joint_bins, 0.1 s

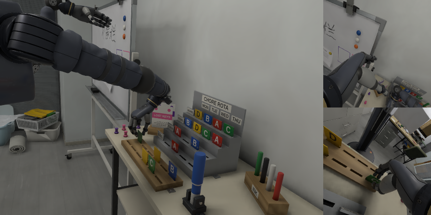R joints 70 17 -84 40 107 -98 -128, 556 -166 61, 0 0 -100, -86 50 0, 18, tips 15 31 124, 24 64 126, 6 63 125, -10 40 66, -22 39 59. L joints 61 23 -12 111 52 -87 72, 580 111 539, 25 -83 -49, -97 -20 -15, 96, tips 15 12 123, 21 -106 124, 4 -106 125, -13 -107 122, -28 -104 102. Torso joints 750. Base. Camera -267 -816 468, 81 53 -26, 56 -82 7

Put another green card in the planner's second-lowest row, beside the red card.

128 128 128 128 128 128 128 41 128 130 128 128 126 129 128 126 128 128 128 128 128 128 128 128 128 128 128 128 128 128 255 128 128 128 128 128 128 128 128 128 128 128 128 128 128 128 128 128 128 128
